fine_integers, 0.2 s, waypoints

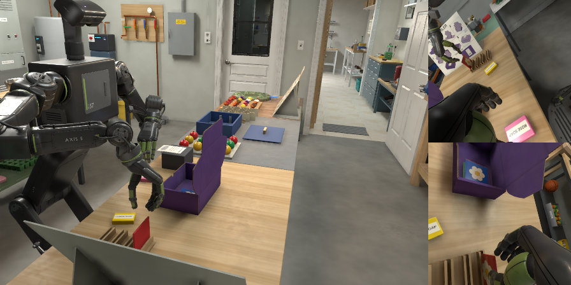R 444 -320 132, -8 -32 -95, 69 67 -28, 25, tips 15 27 124, 21 67 125, 4 67 125, -12 67 122, -28 69 110. L 256 56 107, 0 0 -100, -19 98 0, 68, tips 15 -5 125, 21 -88 126, 4 -88 125, -12 -89 121, -27 -89 109. Base. Camera 853 -1035 617, -26 90 -34, 96 28 3
44420,-31962,13159,11519,28273,-5040,2520,1495,2692,12423,2075,6709,12504,356,6715,12543,-1243,6699,12190,-2787,6888,10956,25578,5578,10725,-2948,31268,8,6824,1468,-510,12460,2104,-8842,12581,415,-8825,12544,-1244,-8905,12132,-2681,-8878,10927,0,0,0

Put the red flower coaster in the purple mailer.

44577,-34445,13179,14200,27165,-3991,2513,1465,2632,12425,2075,6609,12504,356,6615,12543,-1242,6630,12192,-2794,6901,10957,25590,5607,10725,-2947,31266,15,6835,1477,-449,12458,2100,-8863,12580,418,-8845,12546,-1241,-8925,12132,-2736,-9119,10838,-5,0,0
